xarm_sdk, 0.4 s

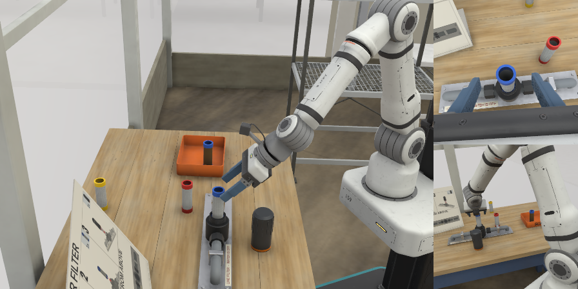R 620 21 967, 62 -31 -72, -44 -90 0, 76. Camera 1075 988 1676, -35 -80 -48, -92 39 3
arm.set_servo_cartesian([619.7, 20.6, 967.0, 179.7, -43.9, -26.2])
arm.set_gripper_position(585)

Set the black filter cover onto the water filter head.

arm.set_servo_cartesian([584.5, 47.5, 968.0, 179.7, -25.4, -18.4])
